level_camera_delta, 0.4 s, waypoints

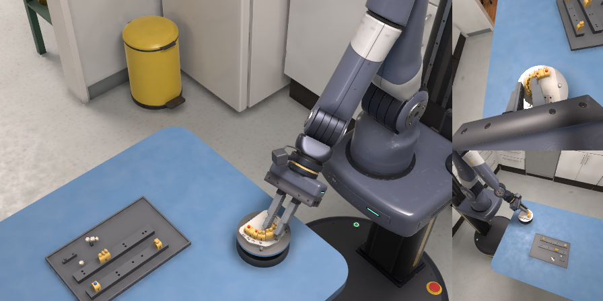R 96 977 744, -44 72 -54, -77 0 63, 17. Base. Camera 1061, 0 72 70, 100 0 0

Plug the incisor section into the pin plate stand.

R500507500500498500494 B501500500
